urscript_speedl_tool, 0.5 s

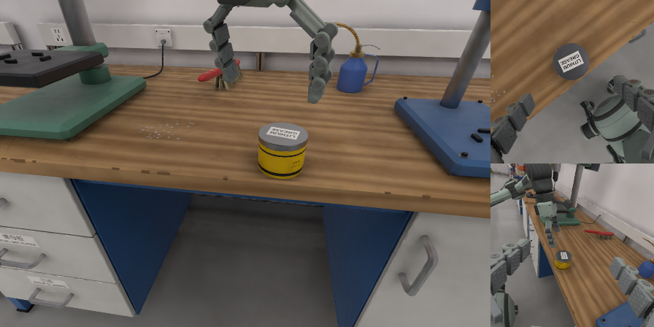R 290 -50 205, -78 21 60, 61 0 79, 116. L 33 108 335, 17 95 27, 82 1 -58, 116. Camera 264, 0 57 82, 100 0 0

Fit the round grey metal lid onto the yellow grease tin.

speedl(in_tool([0.000, 0.000, 0.000, 0.00, 0.00, 0.00]), a=5) # right
rq_move(0) # right
speedl(in_tool([-0.007, 0.000, -0.007, -0.01, 0.00, 0.00]), a=5) # left
rq_move(0) # left
